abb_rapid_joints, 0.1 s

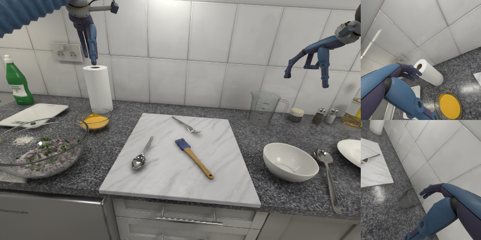R joints -8 86 57 102 89 -95 9, 521 -722 258, 0 0 -100, 100 0 0, 116, tips 15 -27 139, 24 111 142, 6 111 142, -9 31 70. L joints 109 16 -67 76 62 -97 53, 862 -28 284, 0 0 -100, -100 0 0, 116, tips 15 27 139, 23 -111 142, 6 -111 142, -10 -112 137. Torso joints 242. Camera 144 -44 399, 79 -38 -48, -41 -91 6
T_ROB_R: MoveAbsJ [-7.7,86.4,57.3,101.9,88.7,-94.7,8.8], vmax, fine, tool0;
T_ROB_R: g_MoveTo 116.2;
T_ROB_R: Set_thumb [15.0,-27.1,138.7];
T_ROB_R: Set_index [24.0,110.6,142.3];
T_ROB_R: Set_middle [6.1,110.9,142.1];
T_ROB_R: Set_ring [-8.7,31.3,70.5];
T_ROB_L: MoveAbsJ [109.4,15.8,-67.5,75.9,62.3,-97.3,53.5], vmax, fine, tool0;
T_ROB_L: g_MoveTo 116.2;
T_ROB_L: Set_thumb [15.2,26.8,138.8];
T_ROB_L: Set_index [23.0,-110.9,142.2];
T_ROB_L: Set_middle [6.0,-110.9,142.1];
T_ROB_L: Set_ring [-10.5,-111.6,137.4];
Set_torso [241.5];

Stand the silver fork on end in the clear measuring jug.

T_ROB_R: MoveAbsJ [-8.0,87.2,56.7,102.8,87.9,-94.1,12.0], vmax, fine, tool0;
T_ROB_R: Set_thumb [15.0,-24.1,139.7];
T_ROB_R: Set_index [24.0,107.6,142.3];
T_ROB_R: Set_middle [6.1,108.0,142.1];
T_ROB_R: Set_ring [-8.5,31.2,70.2];
